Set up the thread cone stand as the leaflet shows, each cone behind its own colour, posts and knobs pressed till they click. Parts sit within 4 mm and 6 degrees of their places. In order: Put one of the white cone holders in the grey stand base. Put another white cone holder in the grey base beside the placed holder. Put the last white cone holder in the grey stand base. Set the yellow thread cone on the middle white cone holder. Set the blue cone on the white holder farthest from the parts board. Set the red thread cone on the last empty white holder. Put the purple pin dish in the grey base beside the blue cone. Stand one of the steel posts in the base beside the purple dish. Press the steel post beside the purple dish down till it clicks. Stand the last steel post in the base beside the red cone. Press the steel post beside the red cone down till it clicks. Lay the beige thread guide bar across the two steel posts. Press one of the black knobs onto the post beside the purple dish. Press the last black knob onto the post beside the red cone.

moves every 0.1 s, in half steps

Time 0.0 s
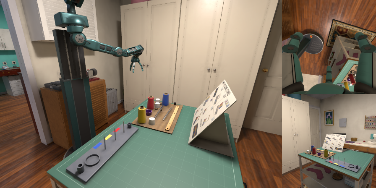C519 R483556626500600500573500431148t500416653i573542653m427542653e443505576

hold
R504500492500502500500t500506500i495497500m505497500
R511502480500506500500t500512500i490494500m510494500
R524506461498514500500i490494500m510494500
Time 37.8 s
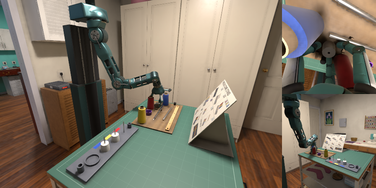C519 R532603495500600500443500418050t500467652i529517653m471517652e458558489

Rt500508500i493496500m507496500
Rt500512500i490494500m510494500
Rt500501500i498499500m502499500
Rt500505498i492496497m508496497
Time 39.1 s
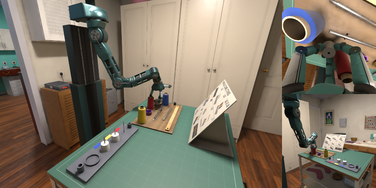C519 R532593495500600500443500418032t500475652i521512652m479512652e459557489

R482402499502502500500
R477406485500506500500
R473418469498512502500
R476438447498520502500
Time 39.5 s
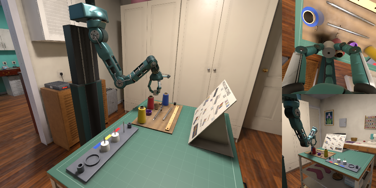C519 R527574492501600500439501421032t500475652i521512652m479512652e463556487

R479456429500528500500
R479468415500534500500
R478474409500536500500
R474480407500538498500
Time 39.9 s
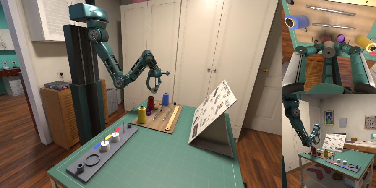C519 R522566476501600500423501437032t500475652i521512652m479512652e463555480

R470486407500538498500
R468496409500538500500
R468504409500538502500
R466512409500540502500
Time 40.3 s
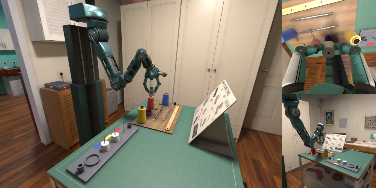C519 R516565456502600501408502460032t500475652i521512652m479512652e459555473

R462516408500540500500
R456516410500538500500
R449516412498538502500
R443516414498538502500
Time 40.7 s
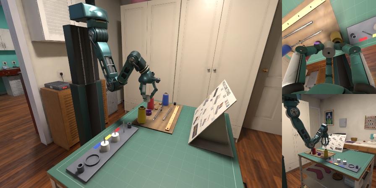C519 R506568437502600501401502488032t500475652i521512652m479512652e453556468

R439518416500538502500
R433518419500538502500
R429518423498538502500
R425518429498538502500
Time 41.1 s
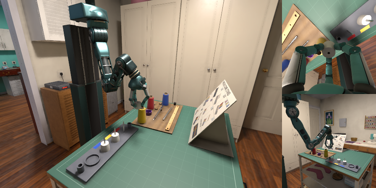C519 R494572422501600501401501513032t500475652i521512652m479512652e446557465

R423520435498536502500
R432522447498532502500
R446524460498524502500
R463522477500516502500
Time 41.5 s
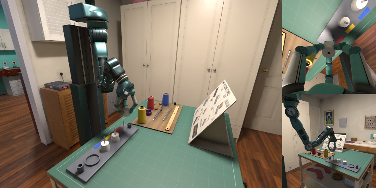C519 R478577409500600500408500538032t500475652i521512652m479512652e440558464

R480516489500508500500
R494508496
R498504498
hold
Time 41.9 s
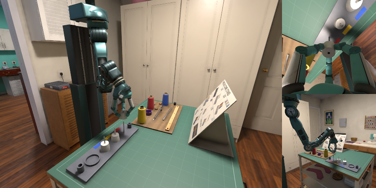C519 R475579407500600500409500541032t500475652i521512652m479512652e438558465

hold
hold
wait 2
R500518500
R500534500
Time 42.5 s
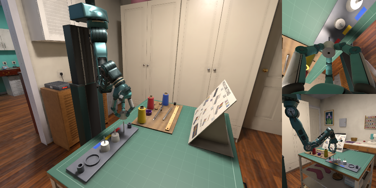C519 R475579407500600500409500541032t500475652i521512652m479512652e438559466

R498538500
R500532500
R500540500
R500552500
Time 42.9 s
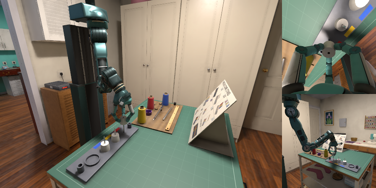C519 R475588407500600500409500541032t500475652i521512652m479512652e437560469

R500560500
R500560500
R500550500
R500534500
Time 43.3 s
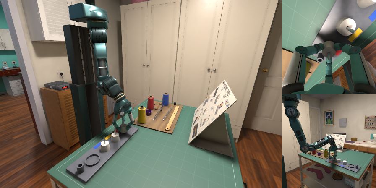C519 R475600407500600500409500541032t500476652i521512652m479512652e435561473

R500516500
hold
hold
Rt500506498i492496497m508496497
Rt500501500i499500500m501500500
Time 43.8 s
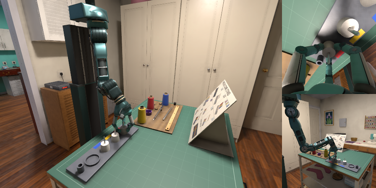C519 R475602407500600500409500541032t500475652i521512652m479512652e435561473

Rt500499500i501500500m499500500
Rt500498500i501501500m499501500
Rt500498500i502501500m498501500
Rt500497500i502501500m498501500
Rt500495500i505503500m496502500
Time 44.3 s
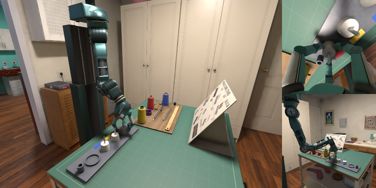C519 R475602407500600500409500541039t500472652i524514652m476514652e435561473

Rm496502500
hold
hold
R500494500
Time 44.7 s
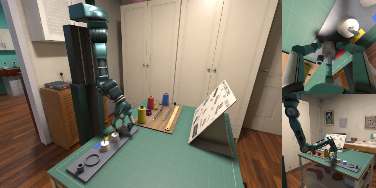C519 R475602407500600500409500541047t500468652i527516652m473516652e435561473

R500484500
R500470502
R498456506
R497446518
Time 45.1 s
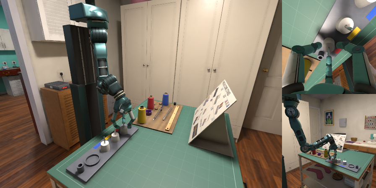C519 R475595408500600500409500541047t500468652i528516652m473516652e435561473

R503442530500496500500
R512444547498488500500
R524450559496482498500
R539456564496478498500t500494500i506503500m494503500
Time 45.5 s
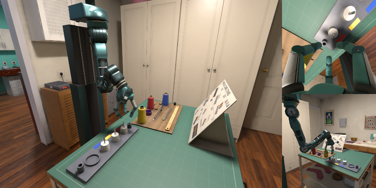C519 R478584418501600497406502533047t500468652i528516652m472516652e436561475

R553458564494474496500t500493500i506504500m493504500
R564462561496472498500
R570470555502472500500
R568478545506476502500
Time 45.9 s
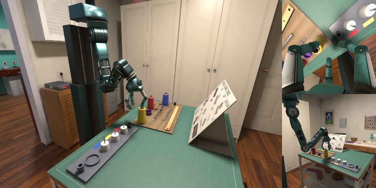C519 R490577429503600495401504516061t500461652i533519652m466520652e440561476

R561488536508480504500
R545496526506486504500
R525502515504492502500
R512504506502496500500
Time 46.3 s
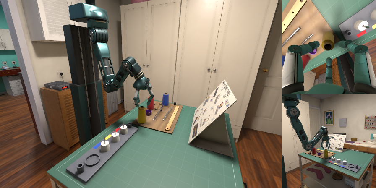C519 R500576435500600500400500505062t500461652i534519652m466520652e446559473

R504502502
R502500500
R502500500500500500500
hold
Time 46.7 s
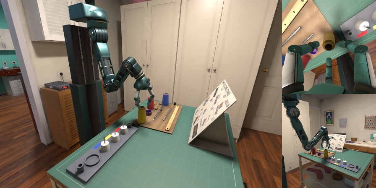C519 R501576435500600500400500504062t500461652i534519652m466520652e446559473

R500500500
hold
hold
R500522502
R500544502
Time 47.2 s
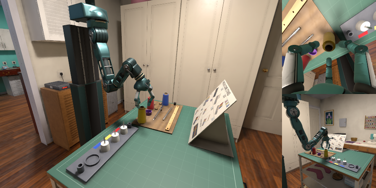C519 R501579435500600500400500504062t500461652i534519652m466520652e446559474

R500558502
R500558500
R500548500
R500534500
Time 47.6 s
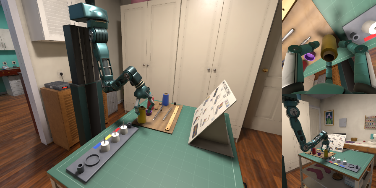C519 R501589435500600500400500504062t500461652i534519652m466520652e442561478

R498518500
hold
hold
Rt500502500i498499500m502499500
Rt500508500i493496500m507496500
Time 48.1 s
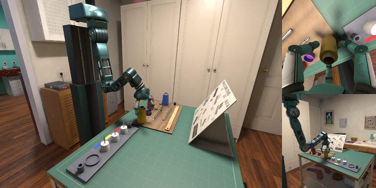C519 R500591435500600500400500504061t500461652i534519652m466520652e441562479

Rt500511500i490494500m510494500
Rt500511500i490494500m510494500
Rt500502499i497498499m503498499
Rt500505498i493496497m508495497
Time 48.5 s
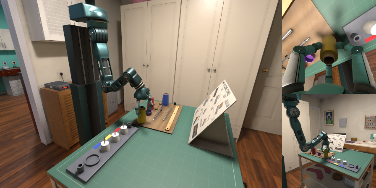C519 R500591435500600500400500504046t500469652i527515653m472516653e441561479

Rt500510495i487492493m514492493
Rt500512495i485492493m516491493
Rt500511496i486492494
hold
hold
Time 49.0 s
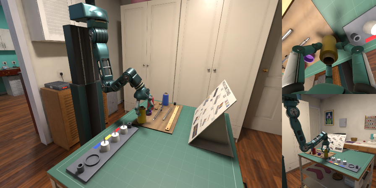C519 R500591435500600500400500504044t500470651i525515651m473516652e441562479

R500492500m514491494
R500484498
R496472488500504500500
R491462474498508498500
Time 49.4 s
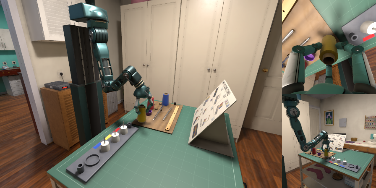C519 R500587434500600500400500506044t500470651i525515651m473516652e442561478

R482452455498512498500
R472446443498516498500
R465444433496520498500
R461442428494522498500
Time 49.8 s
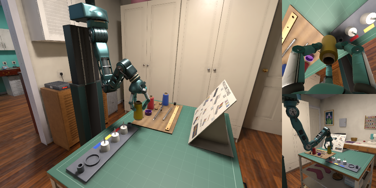C519 R494576421502600497402503518044t500470651i525515651m473516652e444559470

R455448428496524498500
R449456430498524498500
R443468428500524500500
R439476426502526502500
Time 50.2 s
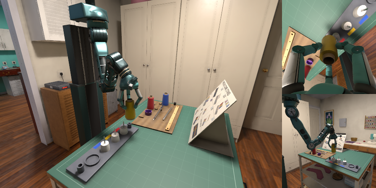C519 R483568406503600496406504535044t500470651i525515651m473516652e444556460

R435488427504526504500
R435496433504526504500
R442504446504522502500
R454508460504518502500i487492495m514490494
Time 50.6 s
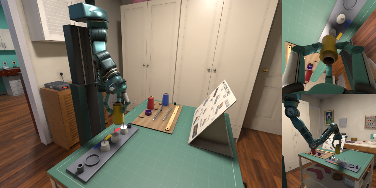C519 R470568394501600500414501551044t500470651i525515651m473516652e440552452

R469508477502510502500i487492495m514490494
R484508489i487492495m514490494
R496506496498502500500i487492495m514490494
R500504498i487492495m514490494
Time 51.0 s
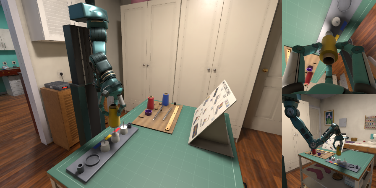C519 R467569391500600500416500554044t500470651i525515651m473515652e438552451

Ri487492495m514490494
R498500500i487492495m514490494
Ri487492495m514490494
Ri487492495m514490494
Ri487492495m514490494
Ri487492495m514490494
Ri487492495m514490494
Ri487492495m514490494
R500504500i487492495m514490494
